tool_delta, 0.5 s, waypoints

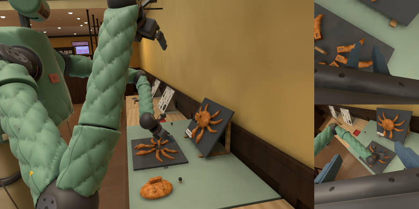R -23 -51 742, 26 45 85, 84 32 -43, 110. L 48 484 1069, 57 72 39, 50 7 -86, 25. Camera 1469, -1 24 97, 100 6 0

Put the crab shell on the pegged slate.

R500500500500500500500 L396634383487500507500
